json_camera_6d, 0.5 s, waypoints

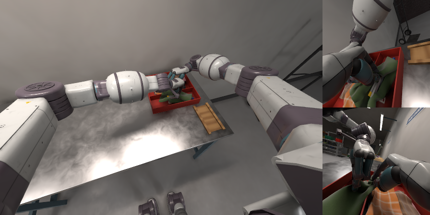R 73 -153 826, -43 83 35, -82 -19 -54, 0, tips 22 53 151, 33 68 154, 5 68 154. L 117 -99 807, 13 45 88, -61 74 -28, 0, tips 20 -48 151, 25 -66 153, 8 -56 79. Base. Head -14 54. Camera 673, 0 -58 -81
{"right": {"position": [0.073, -0.153, 0.826], "rotation": [0.383, 0.520, -0.763, -0.818, -0.194, -0.542], "gripper": 0.000, "thumb": [0.022, 0.053, 0.151], "index": [0.033, 0.068, 0.154], "middle": [0.005, 0.068, 0.154]}, "left": {"position": [0.117, -0.099, 0.807], "rotation": [0.780, 0.503, -0.371, -0.611, 0.739, -0.283], "gripper": 0.000, "thumb": [0.020, -0.048, 0.151], "index": [0.025, -0.066, 0.153], "middle": [0.008, -0.056, 0.079]}, "base": [0.000, 0.000, 0.000], "head": [-0.250, 0.951]}

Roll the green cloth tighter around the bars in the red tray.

{"right": {"position": [0.072, -0.153, 0.826], "rotation": [0.383, 0.520, -0.763, -0.818, -0.194, -0.542], "gripper": 0.013, "thumb": [0.022, 0.040, 0.153], "index": [0.030, 0.075, 0.154], "middle": [0.006, 0.075, 0.155]}, "left": {"position": [0.117, -0.099, 0.808], "rotation": [0.780, 0.503, -0.371, -0.611, 0.739, -0.284], "gripper": 0.000, "thumb": [0.025, -0.075, 0.140], "index": [0.030, -0.041, 0.141], "middle": [0.008, -0.056, 0.079]}, "base": [0.000, 0.000, 0.000], "head": [-0.248, 0.951]}
